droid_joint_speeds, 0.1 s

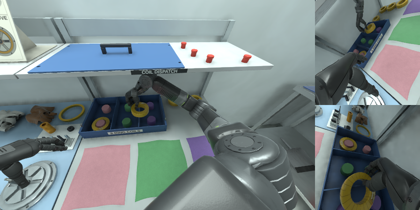R joints 49 40 -36 99 59 -80 7, 522 -200 128, -7 2 -100, 85 52 -5, 15, tips 13 32 124, 23 63 125, 4 60 126, -13 55 122, -28 57 109. L joints 104 70 -99 128 95 -52 -1, 371 183 203, 0 0 -100, -53 85 0, 96, tips 15 12 123, 21 -106 124, 4 -106 125, -13 -107 122, -28 -104 102. Torso joints 298. Base. Head -35 44. Camera 77 -48 591, 56 -42 -71, -58 -82 2

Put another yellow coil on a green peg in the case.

[0.24, -0.49, -0.22, -0.39, -0.19, -0.04, 0.08, 1.00, 0.000, 0.000, 0.000, 0.000, 0.000, 0.000, 0.000, 0.000, 0.000, 0.002, -0.016, -0.007, 0.000, 0.000, 0.000, 0.00, 0.01, 0.00, 0.01, 0.00, 0.00, 0.00, 0.00, 0.000, 0.000, 0.000, 0.000, 0.000, 0.000, 0.000, 0.000, 0.000, 0.000, 0.000, 0.000, 0.000, 0.000, 0.000, 0.000, 0.000, 0.000, 0.00, 0.00, 0.00]
